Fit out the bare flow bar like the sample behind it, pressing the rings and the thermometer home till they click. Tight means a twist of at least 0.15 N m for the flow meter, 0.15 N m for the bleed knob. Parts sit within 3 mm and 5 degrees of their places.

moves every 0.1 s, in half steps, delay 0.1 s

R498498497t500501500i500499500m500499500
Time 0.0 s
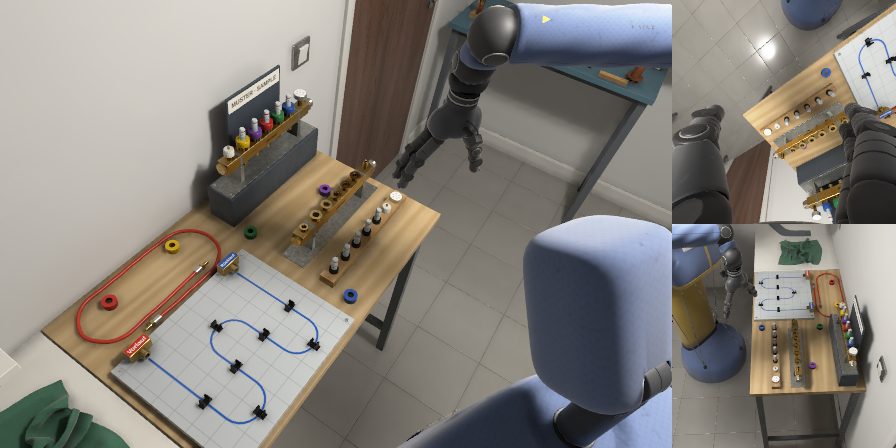C549 R573680453499600500404499471152t500408677i515590678m485590678e674572415

R497498502t500509500i500491500m500491500
R495496511t500512500i500488500m500488500
R494496512t500511499i500489499m500489499
R496498505502500499500t500508499i500490499m500490499
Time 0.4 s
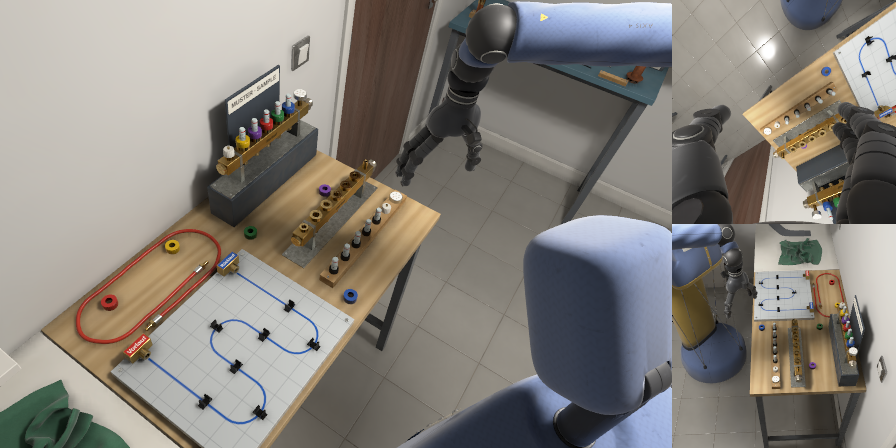C549 R572680455499600500404499471138t500419677i515579679m485579679e673572415

Rt500506500i500489500m500489500
Rt500506500i500488500m500488500
Rt500506500i500488500m500488500
Rt500507500i500488500m500488500
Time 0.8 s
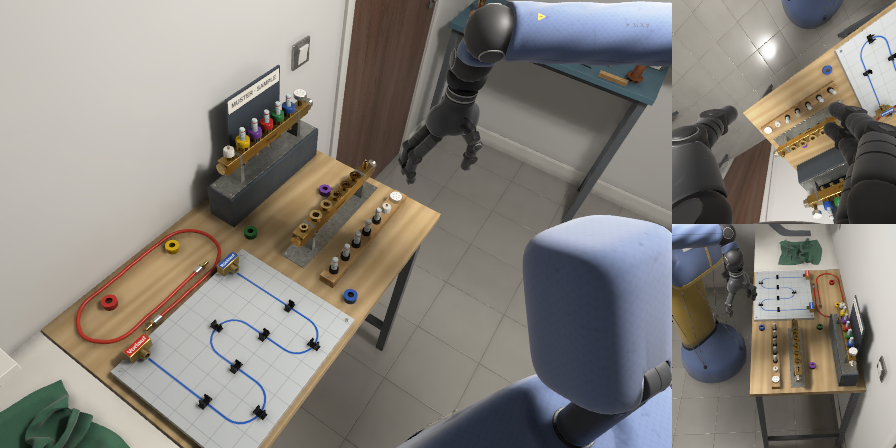C549 R572680455500600500404500471116t500427677i515566678m485566678e672572415

Rt500508500i500488500m500488500
R496494495t500509500i500488500m500488500
R495494494t500509500i500488500m500488500
Rt500509500i500488500m500488500
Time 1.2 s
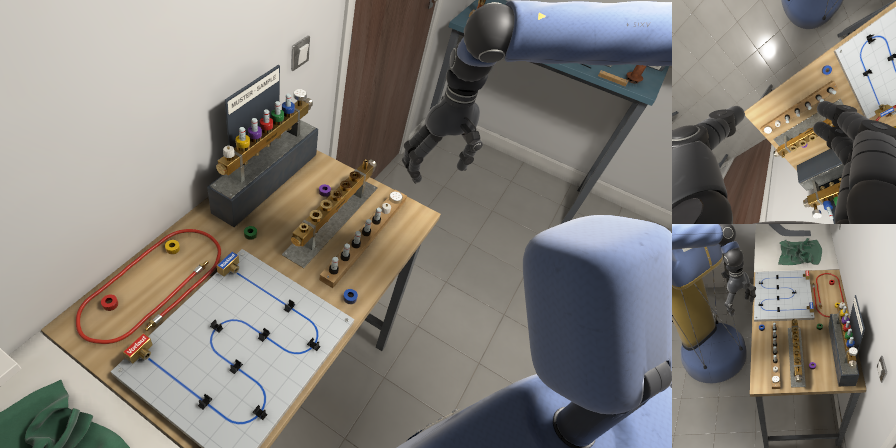C549 R572680455500600500404500471092t500437677i515551678m485551678e672572415

Rt500509500i500488500m500488500
Rt500510500i500488500m500488500
Rt500510500i500488500m500488500
Rt500512500i500490500m500490500
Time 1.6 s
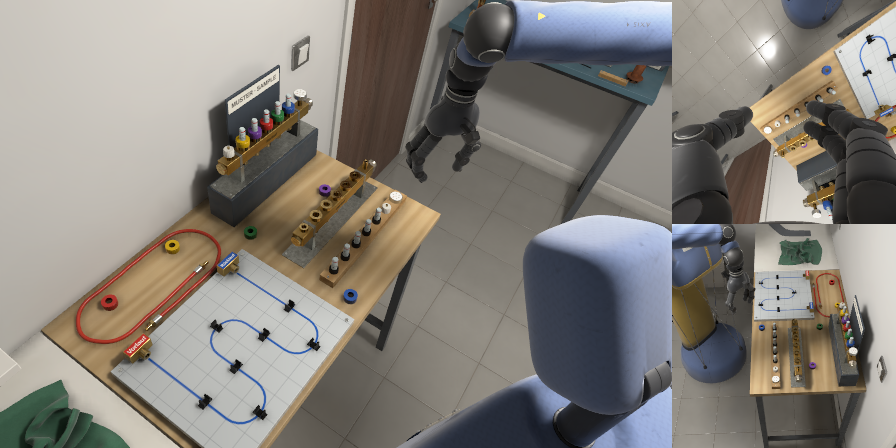C549 R572680455500600500404500471069t500447677i515539678m485539678e672572415

Rt500512500i500495500m500495500 B500500506
Rt500512500i500497500m500497500 B501501519
Rt500512500i500498500m500498500 B503503535
Rt500506499i500493499m500493499 B504504549
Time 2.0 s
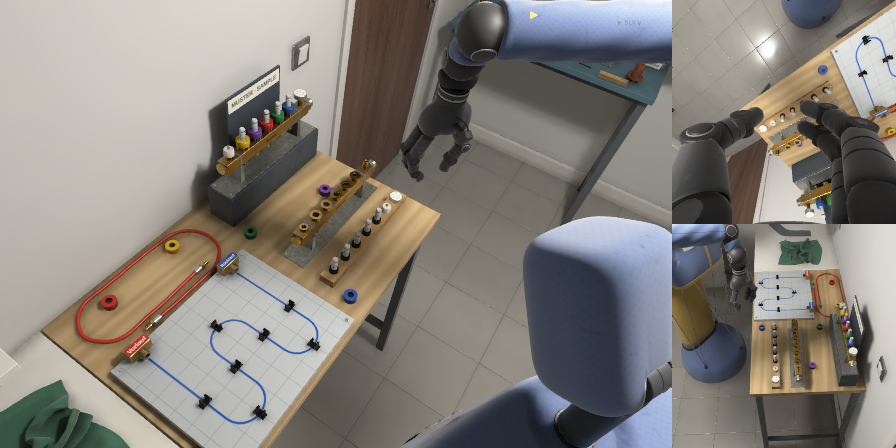C549 R565680455499600500406500467044t500463677i515530678m485530678e668572418

Rt500502500i500499500m500499500 B504504559
R498498497t500507498i500496499m500496499 B504504566
Rt500503500i500502500m500502500 B505505569
B505505568
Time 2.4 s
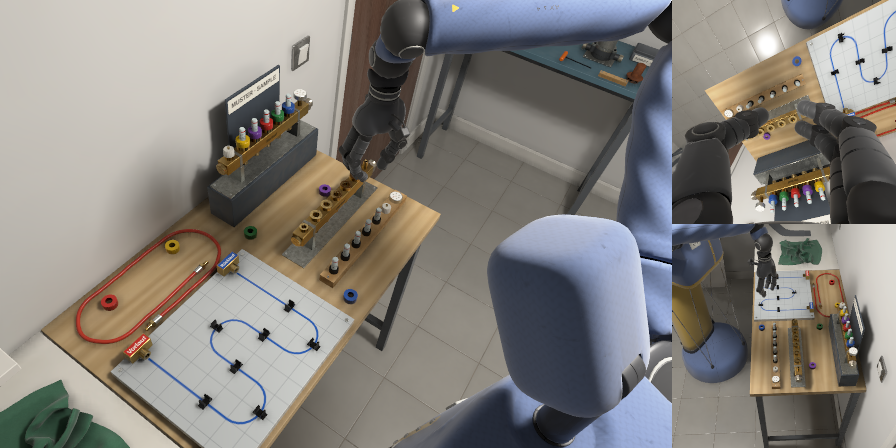C549 R530680451500600500413500450033t500470676i515526677m485526677e641572433

Ri500503501m500503501 B504504563
B503504554
R502496496500500500500 B503503541
B502502525
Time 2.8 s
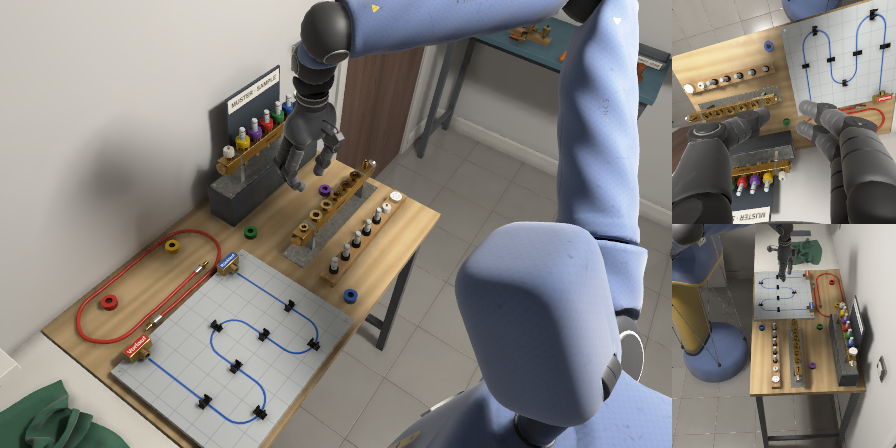C549 R498680442500600500423500436036t500470676i515528678m485528678e609572444

B501501510
hold
hold
hold
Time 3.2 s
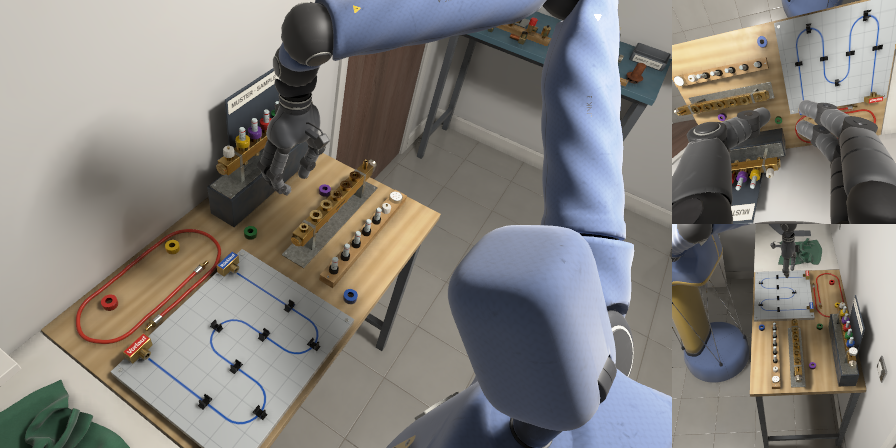C549 R493680439500600500425500433036t500470676i515529678m485529678e601572445

hold
R511508509500488500500
R530518525500474500500
R547530540500462500500
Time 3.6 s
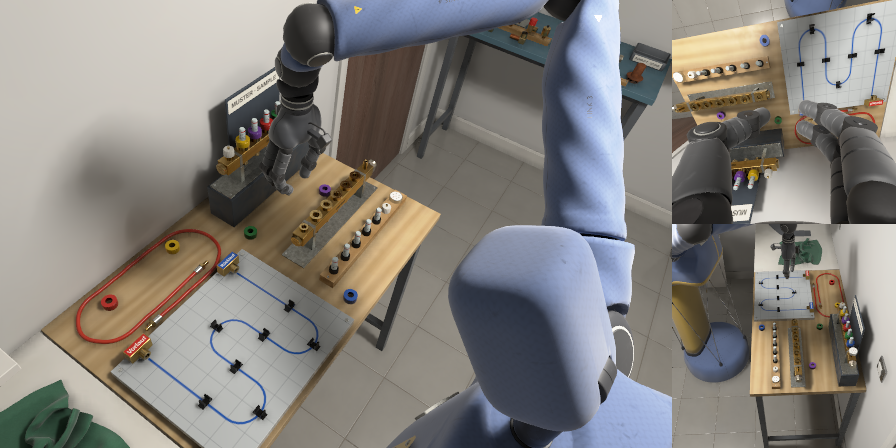C549 R494680440500600500428500431036t500470676i515529678m485529678e602573446

R556538550500452500500e551524515
R566546561500442500500e558528515
R574552568500436500500e563534516
R579556571502432499500e565538515
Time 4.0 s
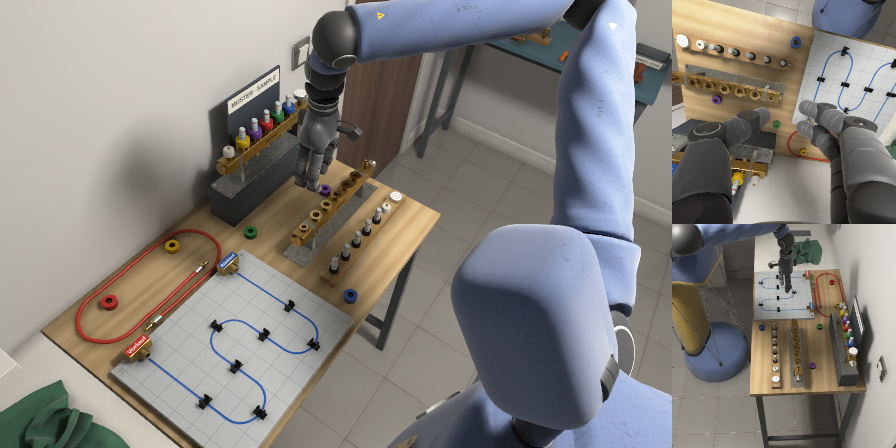C549 R508691454500600499462499408036t500470676i515529678m485529678e613578449

R580556573502430499500e562540514
R579556571502430499500e561540513
R577556572502430499500e560538511
R578554574503430500500e555538507
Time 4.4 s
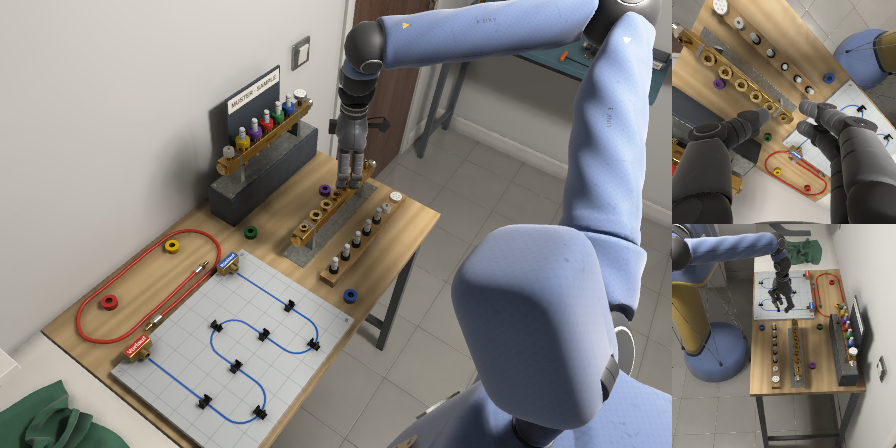C549 R526704471500600499514499401036t500470676i515529678m485529678e627586451

R578554574502432499500e552536507
R579554571502432499500e547538508
R577554572502432499500e551554512
R571552567503436500500e556580519
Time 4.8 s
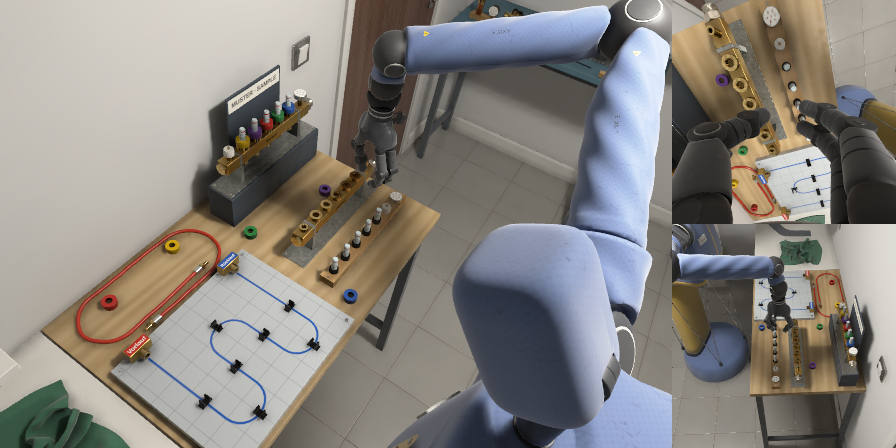C549 R543717488500600499561499421036t500470676i515529678m485529678e639593453

R566552561502440499500e554598523
R555552552502446499500e545598522
R542550541502456499500e531574515
R530546528503470500500e520556510
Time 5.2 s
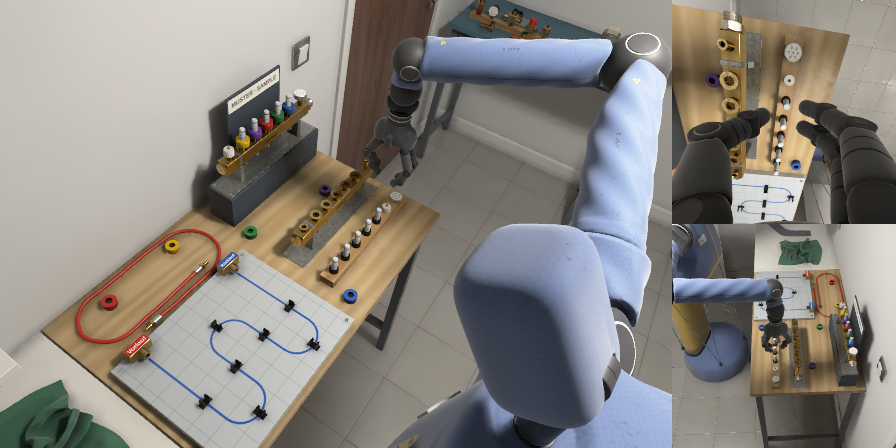C549 R556729501500600499589500454036t500470676i515529678m485529678e650612457

R519542516503484500500e514550509
R513538508502494499500e504536509
R505528504
R502514499
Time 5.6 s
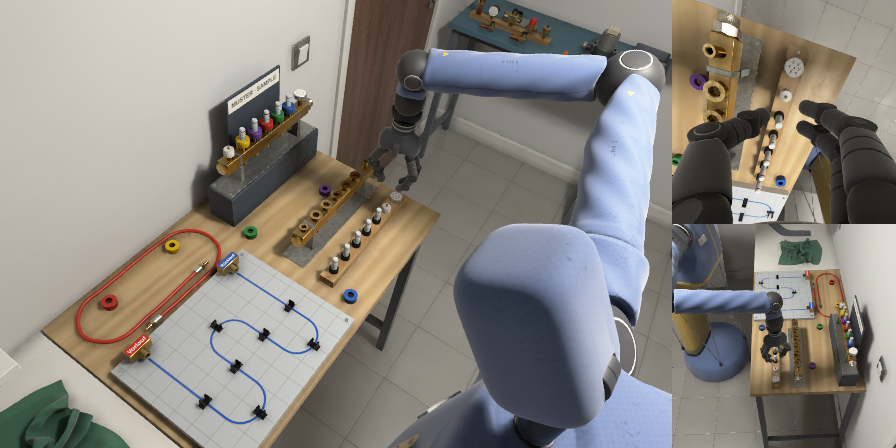C549 R560739505500600500593499464036t500470676i515529678m485529678e653621459

hold
R499496496
hold
hold
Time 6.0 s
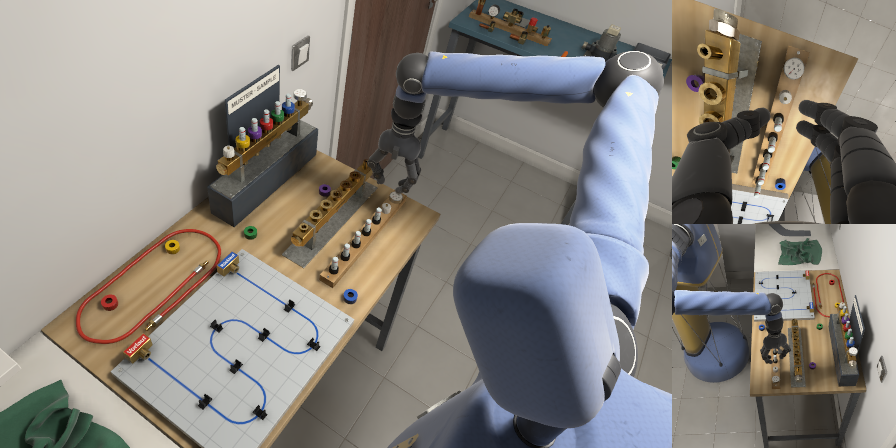C549 R561740505500600500593500464036t500470676i515529678m485529678e653622459

hold
hold
R498496497
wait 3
R500514497
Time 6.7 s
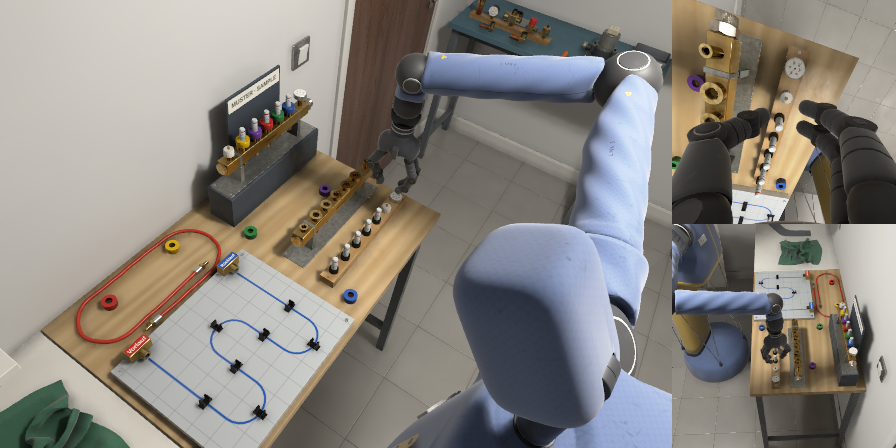C549 R560740505500600500593500464036t500470676i515529678m485529678e653622459

R500534497e503534508
R500550497e501550512
R502558496e500542510
R502556496501500502500
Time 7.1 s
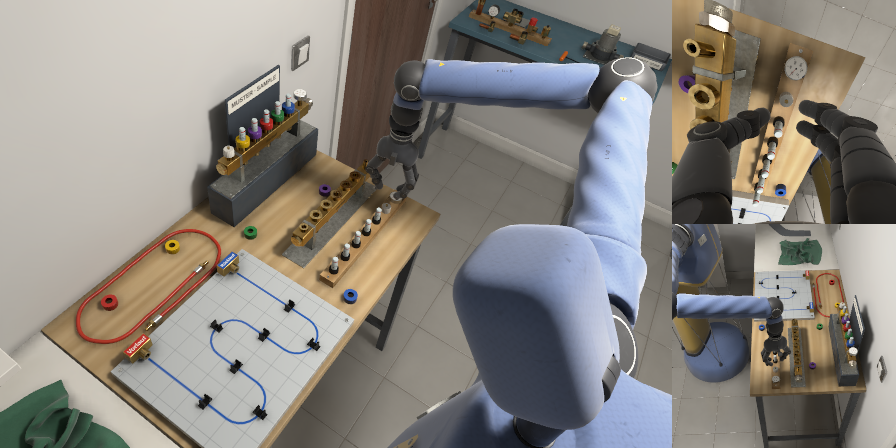C549 R560747505501600500593499464036t500470676i515529678m485529678e653628460

R502548496e502534506
R500540497e500540507
R499534496e497534507
R500528497
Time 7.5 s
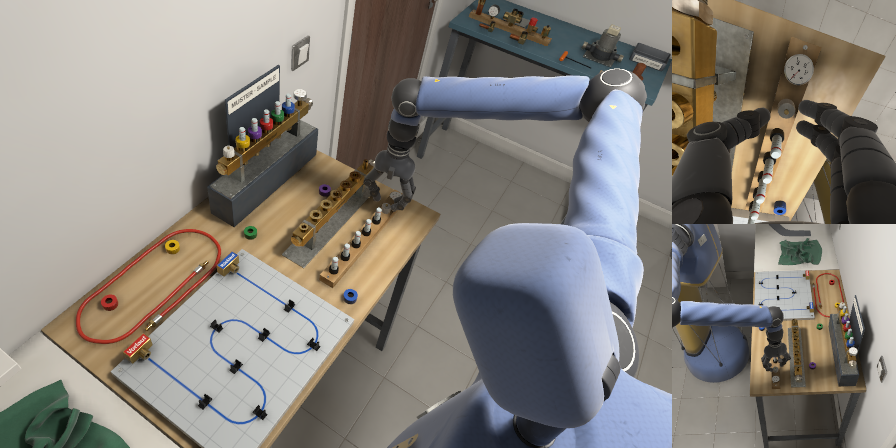C549 R561759505500600500593500464036t500470676i515529678m485529678e652635462

R500518497
R499508496
hold
hold
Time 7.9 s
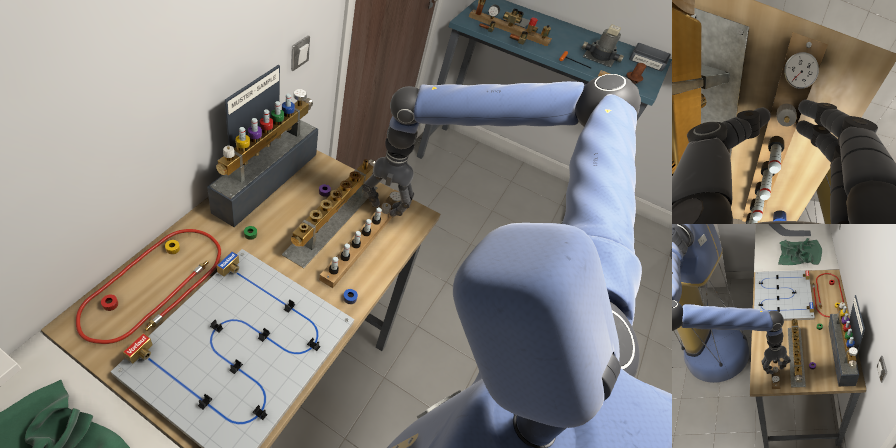C549 R561764505500600500593500464036t500470676i515529678m485529678e652637463

hold
R502496496t500504500i500494500m500494500
R503496498500502500500
Rt500504501i500494500m500494500
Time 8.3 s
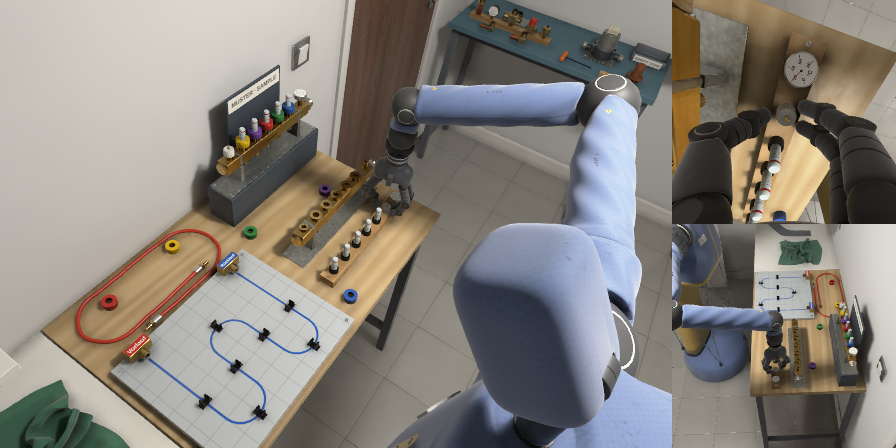C549 R561764505500600500593500464034t500471676i515528678m485528678e652638462

R500496497500498500500t500504501i500494500m500494500
Rt500505500i500494500m500494500
R499498496500498500500t500506500i500494500m500494500
R500498497500496500500t500501500i500494500m500494500
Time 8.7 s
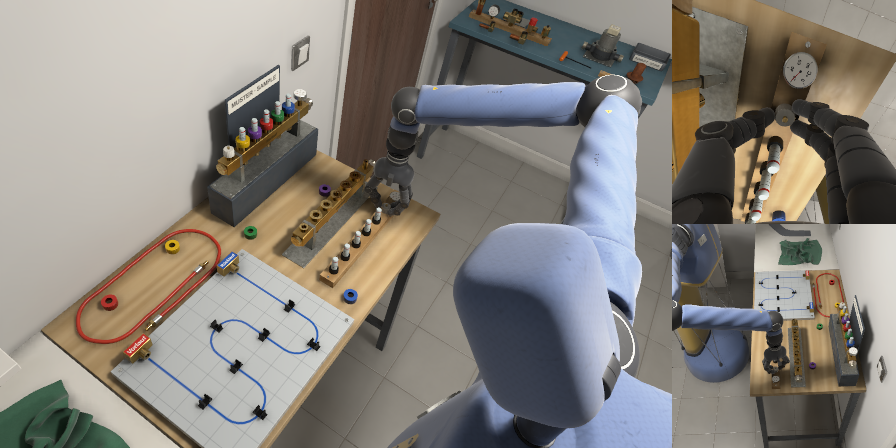C549 R561764505500600500593500464020t500477677i515519679m485519679e652638462

R499496498t500505498i500496498m500496498
Rt500515494i500489495m500490495
Rt500524490i500484493m500484493
Rt500525489i500482493m500482493
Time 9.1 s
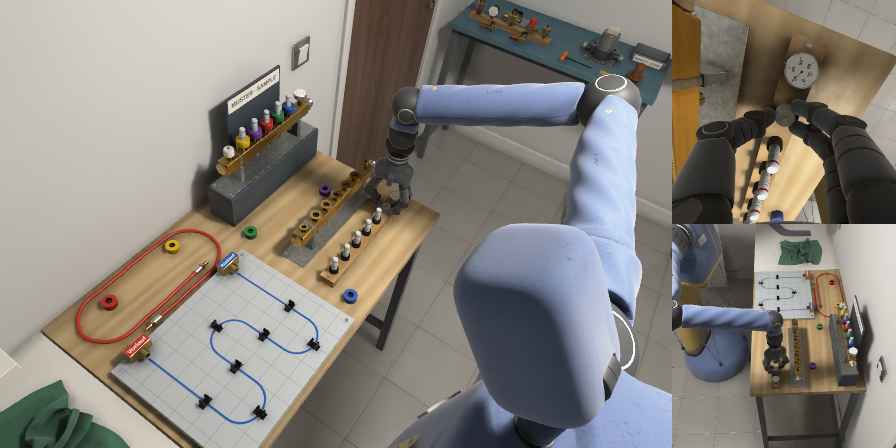C549 R561764505500600500594500466016t500479677i515518678m485517678e652638462

Ri500481492m500482493
hold
hold
R500482497
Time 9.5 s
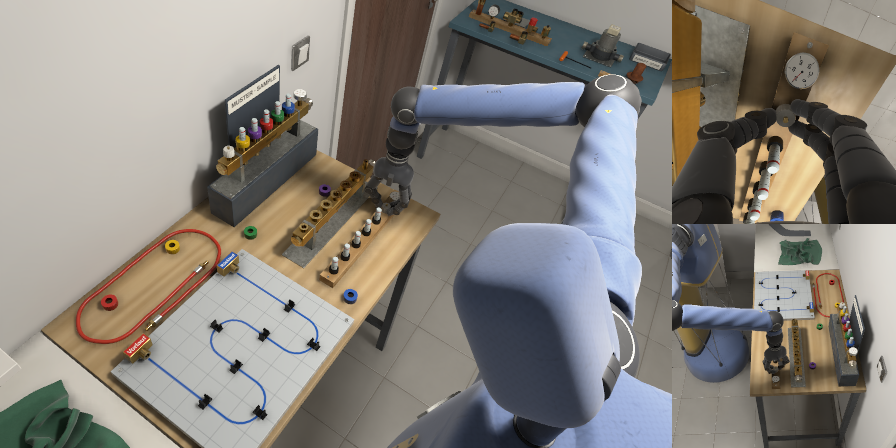C549 R561764505500600500594500466015t500480676i515518678m485517678e652638462

R500464497500498500500
R498446494500488500500
R490438490500474500500e498476497
R466440477500456500500e480468502
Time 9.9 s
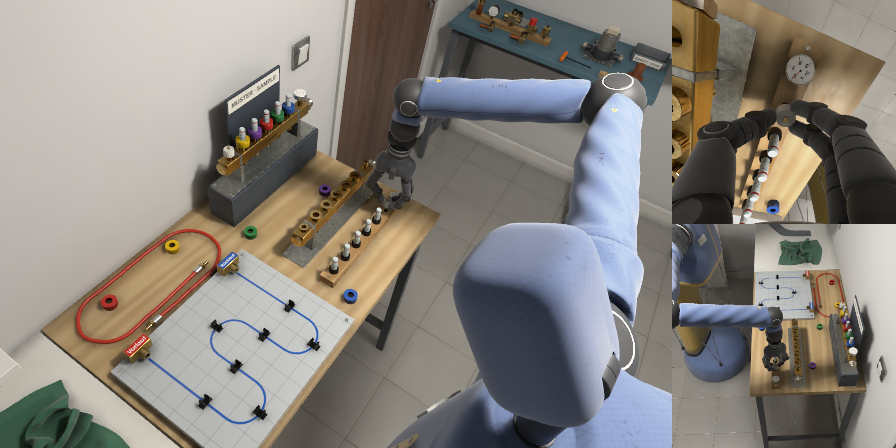C549 R561756504500600500596500472015t500480676i515518678m485517678e654636461

R443448462500438500500e460468509
R426458450499428498500e446472514
R417466444499424498500e437468516
R413470442500422500500e433466514
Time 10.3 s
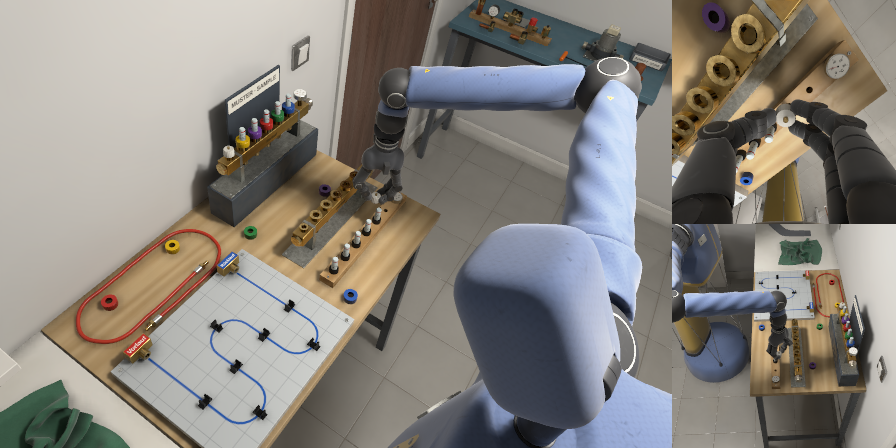C549 R550747498500600500599500512015t500480676i515518678m485517678e647628463

R413470442498422501500e432466512
R414470439498422501500e428470510
R415470441498422501500e427468508
R415472441500424500500e423470506
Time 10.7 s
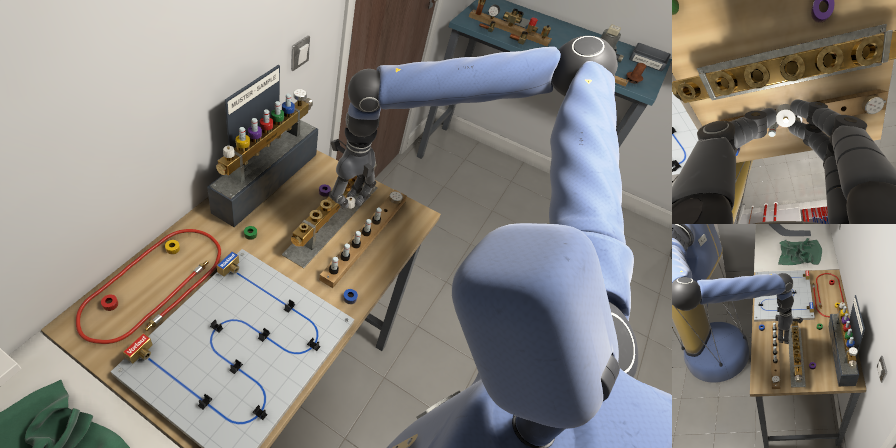C549 R529740484500600500571500571015t500480676i515518678m485517678e631620465

R417472444500426500500e426470504
R425478448498432501500e430478502
R434480454498440501500e440478499
R445486461498450501500
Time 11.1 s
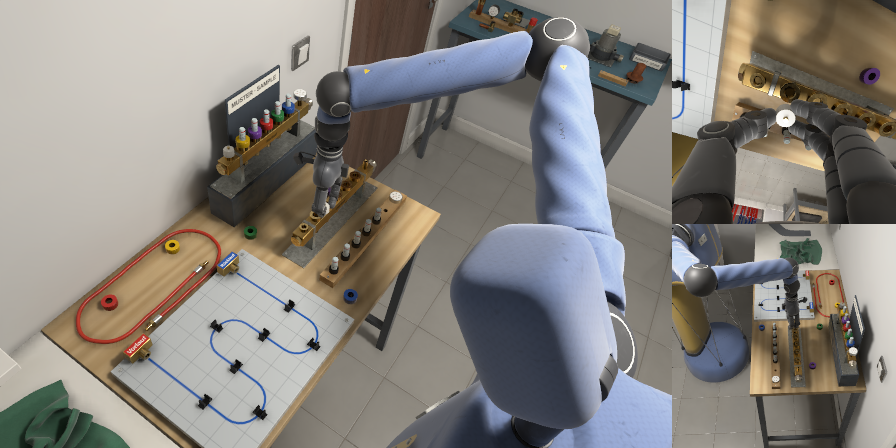C549 R512735472500600500524500597015t500480676i515517678m485517678e615612466

R454490467498460501500
R463494473500476500500
R472494478500490500500
hold
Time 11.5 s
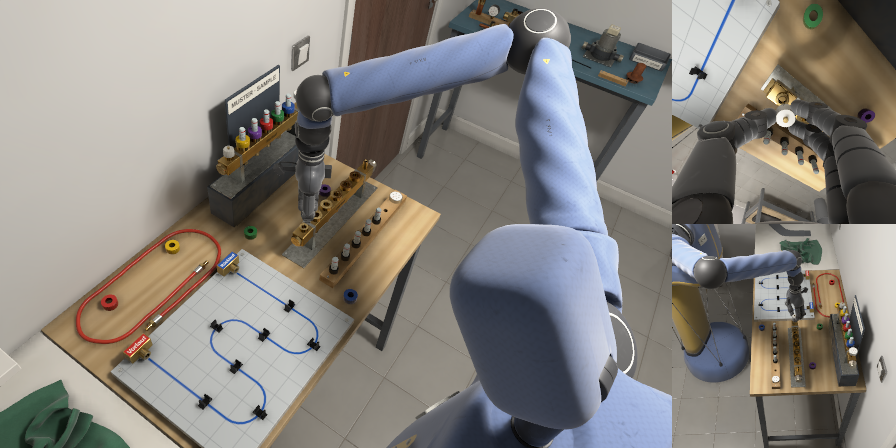C549 R502734466500600500499500600015t500480676i515518678m485517678e604609465

R496496495
R500498497500500503500
hold
R500498497500500500500
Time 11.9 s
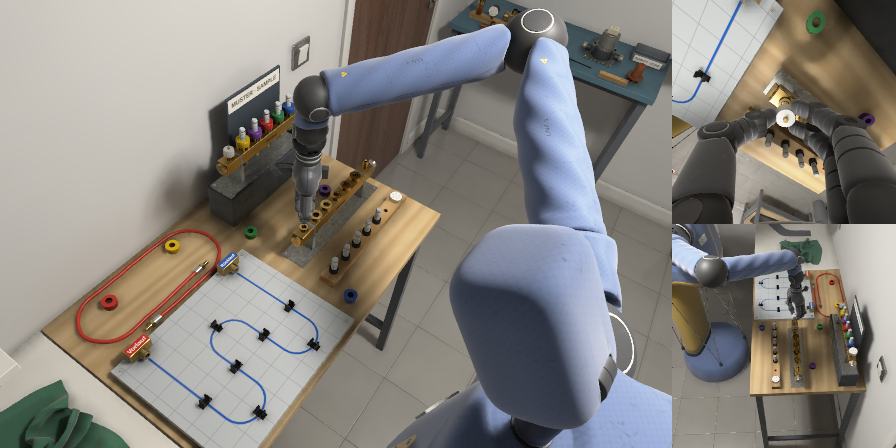C549 R501734466499600500498500600015t500480676i515518678m485517678e602609465

R499498496
R502508496
R503518498502500499500
R503524498
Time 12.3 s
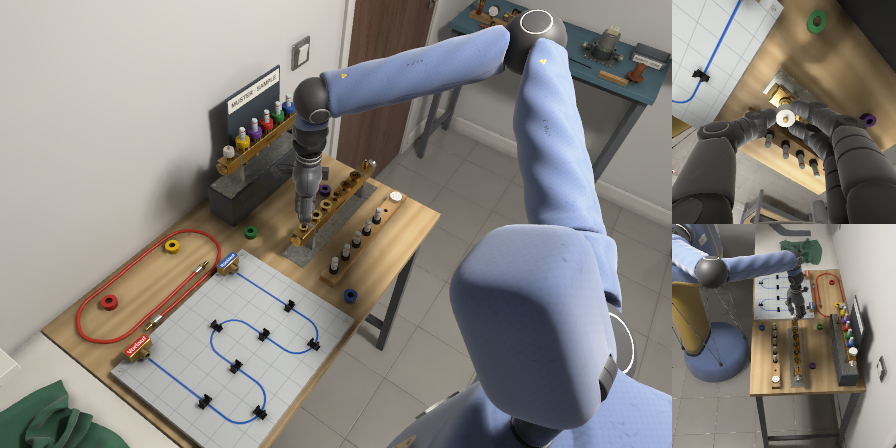C549 R501735465500600500498500600015t500480676i515518678m485517678e602610465

R500522497
R500518497
R499514496
R499510496
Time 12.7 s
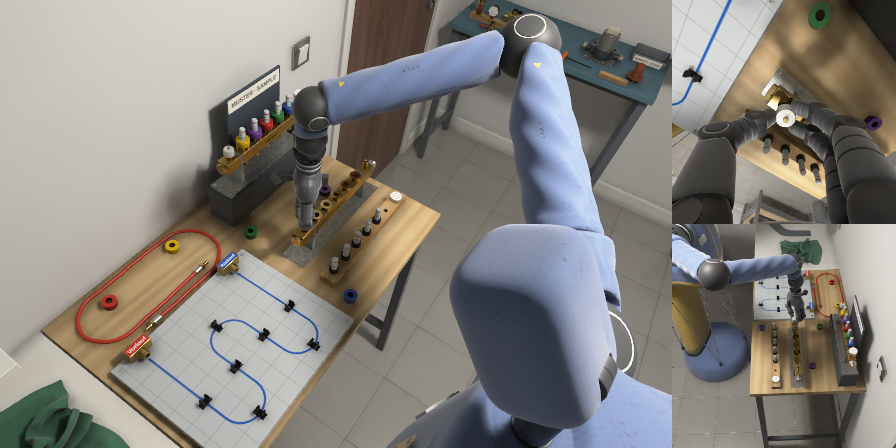C549 R501740466500600500498500600015t500480676i515518678m485517678e601612466

R500508497e498504501
R500506497
R500504497
hold
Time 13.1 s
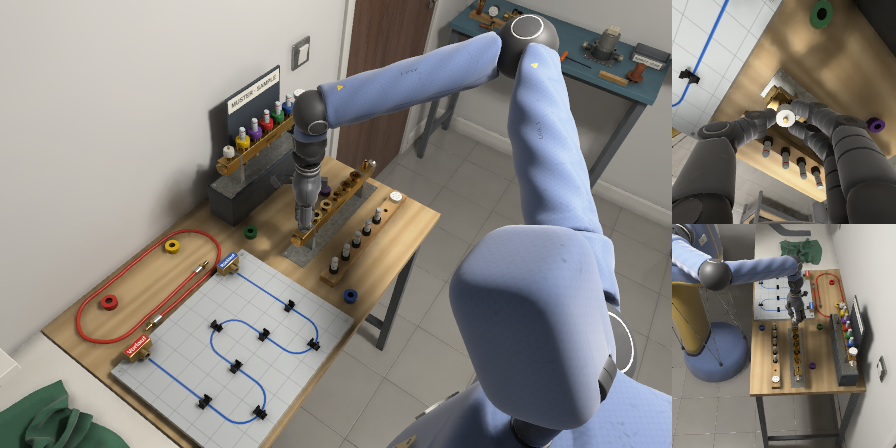C549 R501743465500600500498500600015t500480676i515517678m485517678e600613467

hold
R500502497500522500500t500522490i500482493m500483493
R500502497500548500500t500521491i500483493m500484494
R499502498500572500500t500520492
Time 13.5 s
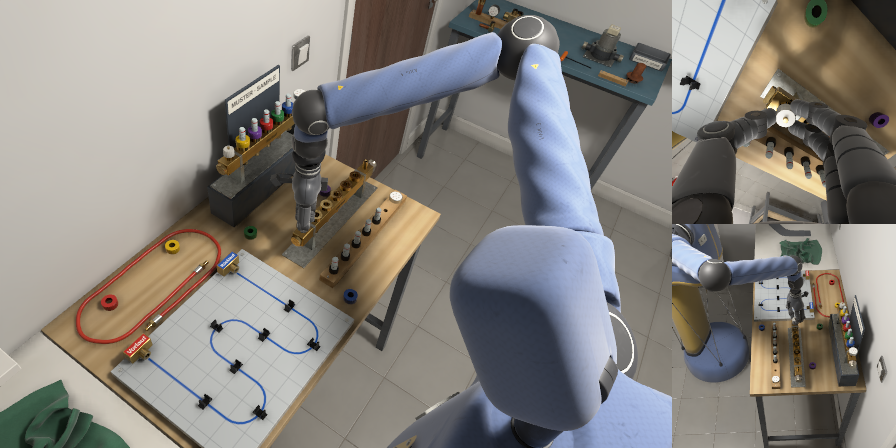C549 R501743465500600500509500600015t500480676i515517678m485517678e600613467

R499502498500588500500t500519492i500484494m500485494e503522508
R497502500500596500500
R497502500500598500500
R497502500500600500500e502524506
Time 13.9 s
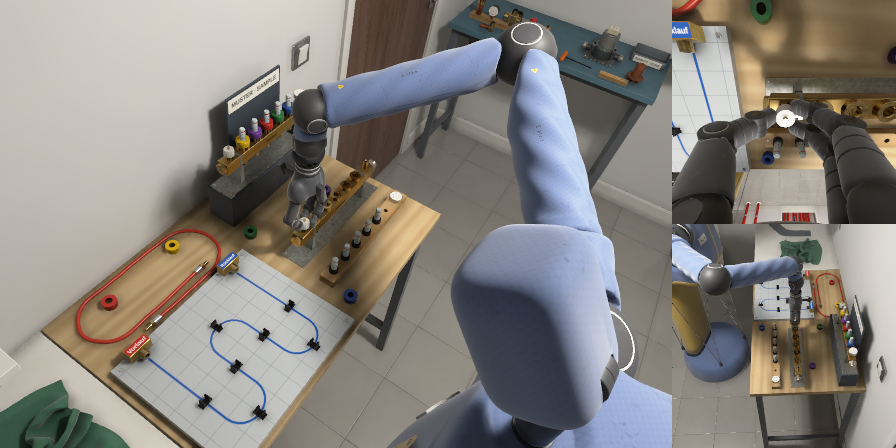C549 R501743466500600500568500573015t500480676i515517678m485517678e601617468

R498502501500600500500
R497502502502598499500
R498502504502598499500e502522506
R498502504500598500500
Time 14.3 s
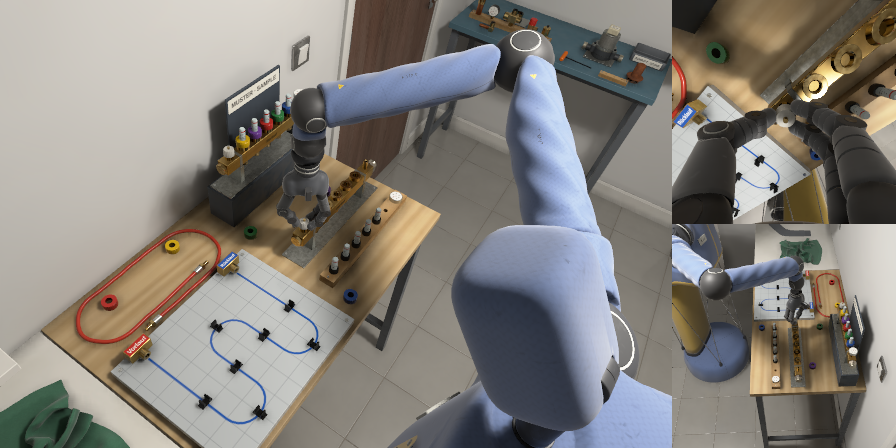C549 R501743466500600500600500509015t500480676i515517678m485517678e602622469

R500500503501600502500
R501500504503598500500e508520504
R501500504502598499500
R501500504500598500500
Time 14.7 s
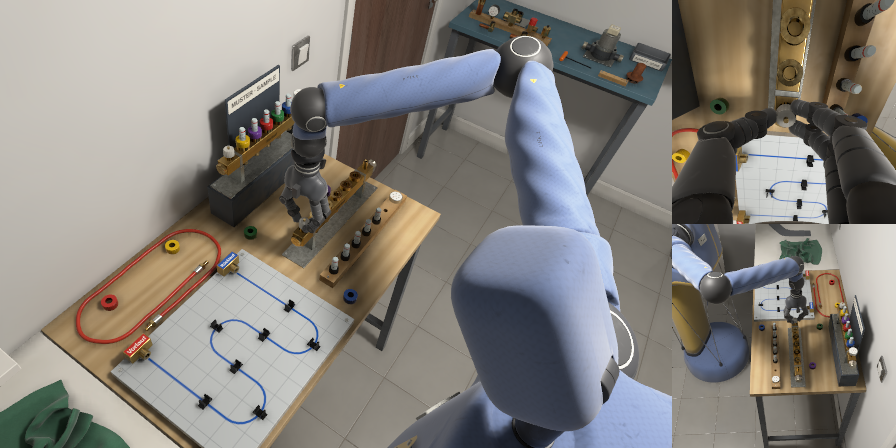C549 R501743467500600500580500440015t500480676i515518678m485518678e603625470

R502500503501600502500e508520504
R505500504503600500500
R504500502502598499500
R504500502500598500500e507518503
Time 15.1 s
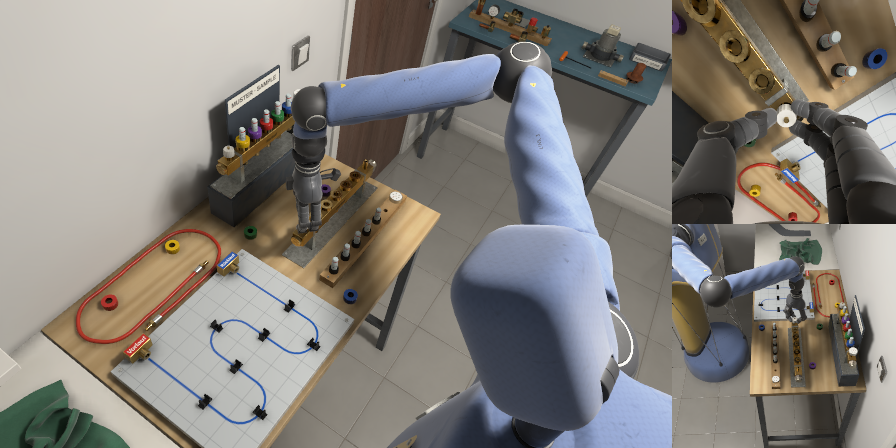C549 R501743467500600500518500402015t500480676i515518678m485518678e605629471

R506500501501598502500
R506500501503596500500t500517493
R504500499502594499500e502516503
R504500499502594499500
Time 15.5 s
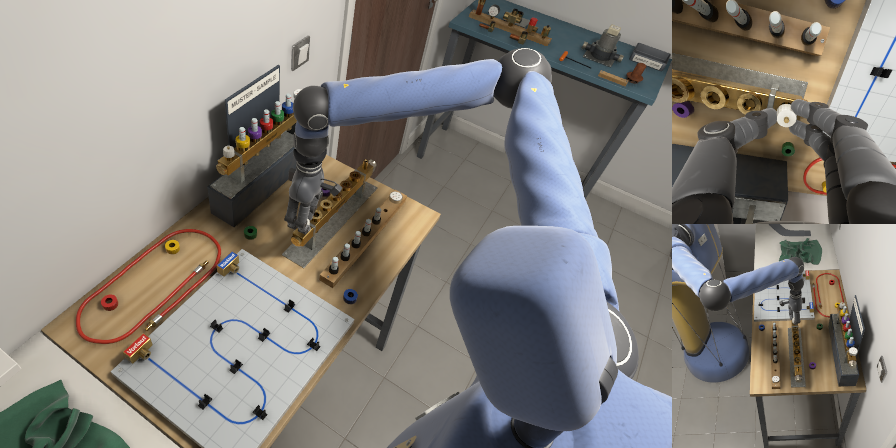C549 R501743467499600500449499414015t500481676i515518678m485518678e606632471

R504500499502596499500
R505500496502594499500e502494499
R505500496502592499500e498480497
R505498496502592499500
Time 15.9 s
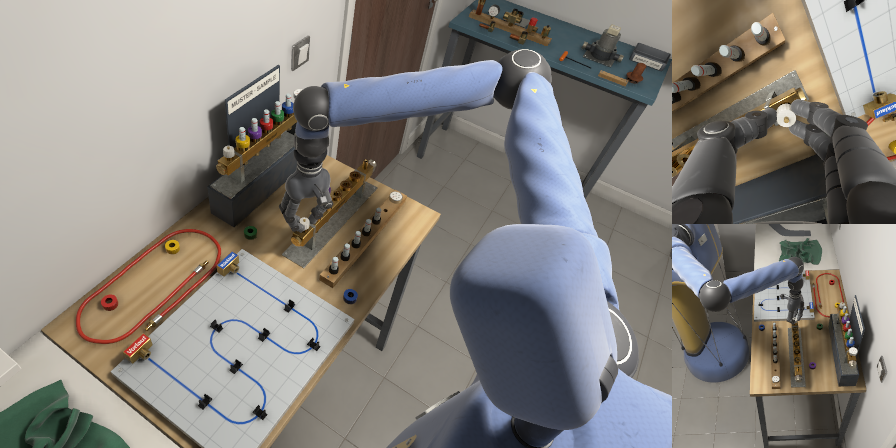C549 R502743466499600500406499467015t500481676i515518678m485518678e607633471

R503498498500592500500e501512502
R502498496500594500500
R502498496502594499500e497514502
R502498496502594499500
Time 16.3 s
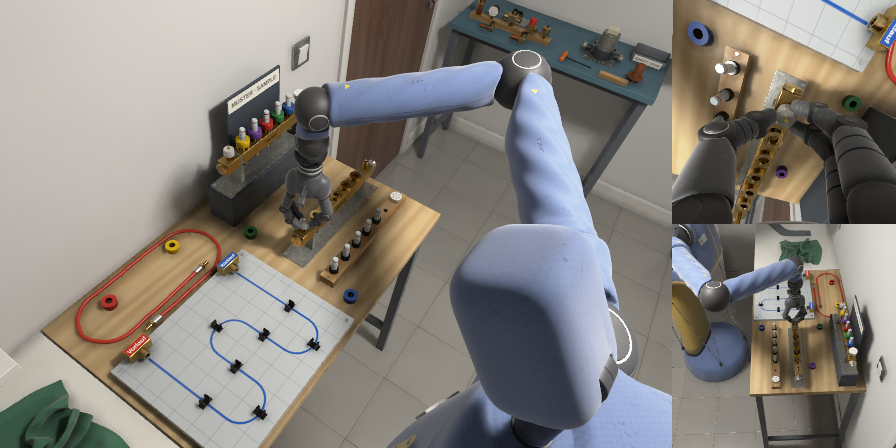C549 R502743466499600500406499535015t500480676i515518678m485518678e607633472

R501498494500594500500e498512501
R499498496500594500500
R500498497499574498500
R500498497499536498500
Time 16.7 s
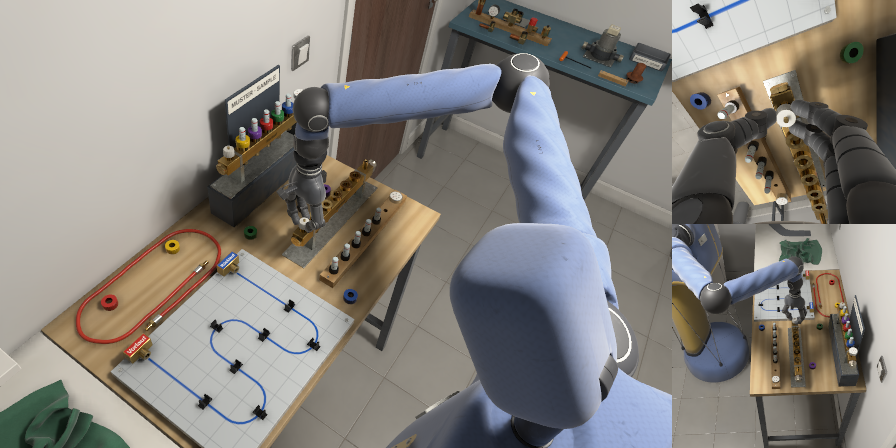C549 R502743466499600500450500586015t500480676i515518678m485518678e607635472

R502498496502510499500
hold
hold
R502498499499498498500t500509497i500491497m500492498e497494500
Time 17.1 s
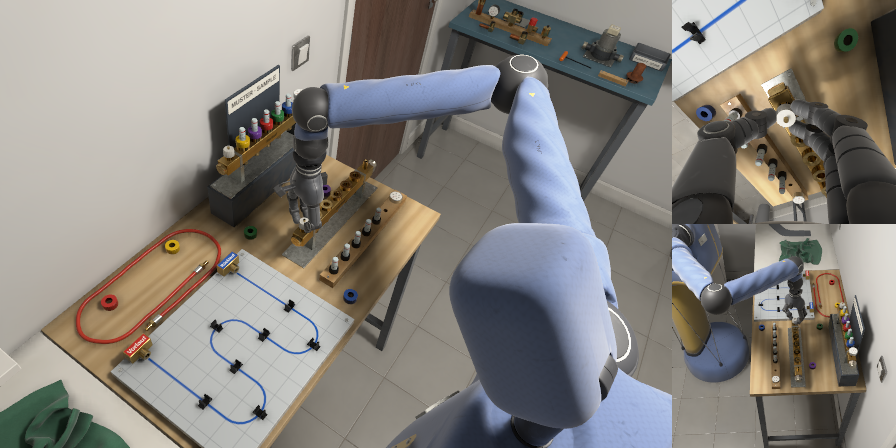C549 R502743466500600501458499591015t500480676i515518678m485518678e607636472

R500498500499494498500t500499500i500499500m500499500e496484498
R500498500500486500500t500499500i500502500m500502500e499490498
R502498499500472500500t500498500i500503500m500503500
R502498499500446500500t500498500i500504500m500505500e502494499
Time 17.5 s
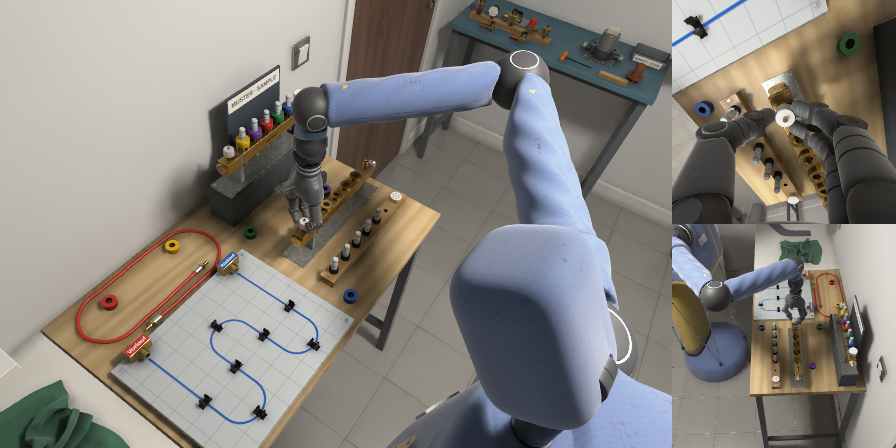C549 R502743466500600500450500587019t500477677i515519678m485519678e606634472

R502498499500420500500t500495500i500506500m500507500
R502496499500408500500i500506500e499490498
R499494498500406500500i500503500m500503500
R499494498500406500500e499490498
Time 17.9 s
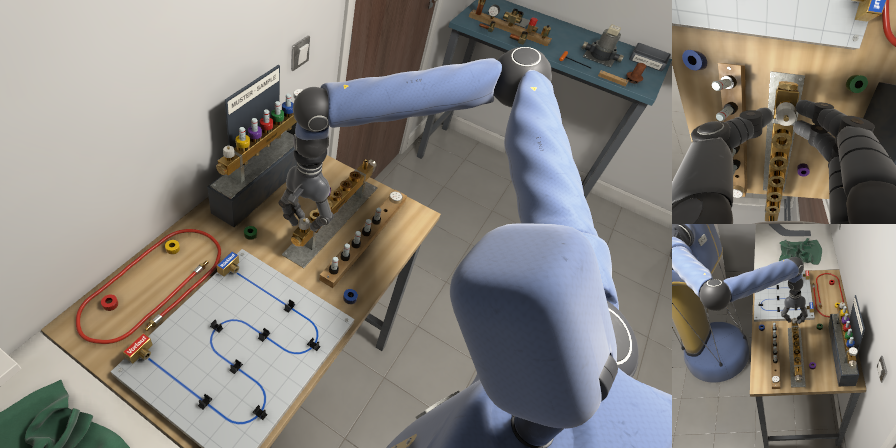C549 R502743466500600500410500544030t500473677i515526678m485525678e606632471

R502498499500406500500
R500496500500406500500e498486497
R500496500500406500500
R499496498500406500500
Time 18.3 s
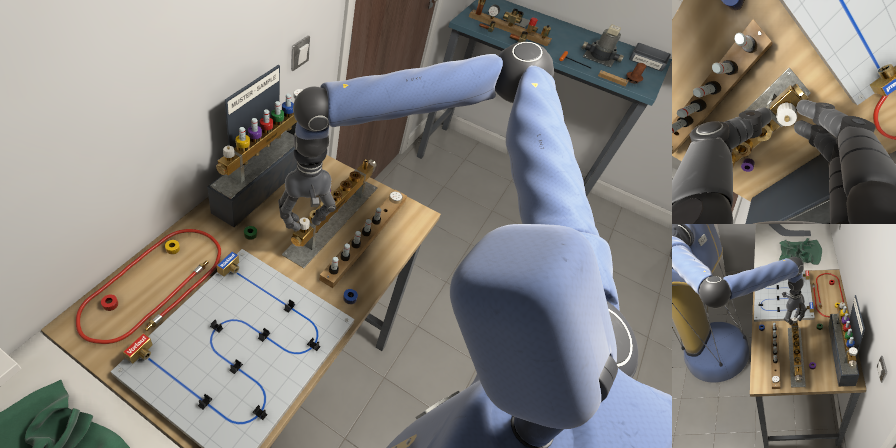C549 R502743467500600500401500483031t500472677i515526678m485525678e606628471

R499496498500406500500e496488498
R499496498500406500500
R499496498500406500500
R498498497500406500500e493488497
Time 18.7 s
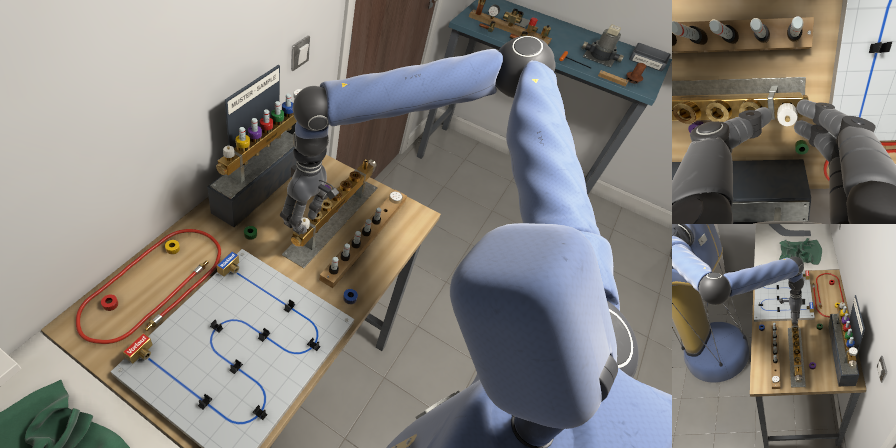C549 R502742467500600500444500417031t500472677i515526678m485525678e605625470

R498498497500406500500
R498496497500406500500e492484496
R498498497500406500500
R498496497500404500500
